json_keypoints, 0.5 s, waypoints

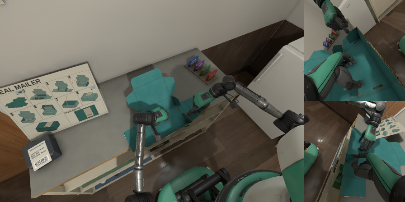R 451 -146 862, 0 -2 -100, 23 97 -1, 0, tips 33 78 94, 28 109 122, 5 41 64, -10 38 59, -22 37 54. L 502 66 818, 13 0 -99, -9 100 -1, 61, tips 17 -9 124, 21 -85 126, 4 -85 125, -13 -86 122, -28 -88 109. Base. Camera 222 260 1578, 47 -25 -85, -46 -89 0
{"right": {"points": [450.1, -143.7, 982.0, 448.2, -155.3, 862.2, 452.9, -135.8, 861.9], "thumb": [33.0, 78.0, 94.4], "index": [27.9, 108.6, 122.2], "middle": [5.4, 40.7, 63.6], "ring": [-10.4, 37.9, 58.9], "little": [-22.1, 37.1, 54.5]}, "left": {"points": [485.7, 65.6, 937.1, 498.0, 106.7, 817.8, 505.7, 25.6, 818.5], "thumb": [16.5, -8.9, 124.1], "index": [20.8, -85.4, 125.6], "middle": [4.3, -85.3, 125.2], "ring": [-12.6, -85.9, 121.5], "little": [-27.5, -88.4, 109.4]}, "base": [0.0, 0.0, 0.000]}

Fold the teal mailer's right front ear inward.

{"right": {"points": [436.2, -92.4, 973.7, 433.8, -115.3, 855.5, 436.6, -95.6, 853.3], "thumb": [32.5, 78.1, 94.3], "index": [29.0, 112.6, 120.2], "middle": [5.3, 40.7, 63.5], "ring": [-10.5, 38.1, 58.8], "little": [-22.0, 37.6, 55.1]}, "left": {"points": [485.7, 64.9, 927.3, 497.4, 109.0, 809.0, 505.2, 27.6, 807.7], "thumb": [15.3, -7.9, 124.3], "index": [21.4, -84.7, 126.2], "middle": [4.4, -85.5, 125.2], "ring": [-12.6, -86.1, 121.5], "little": [-27.4, -88.3, 109.3]}, "base": [0.0, 0.1, 0.000]}
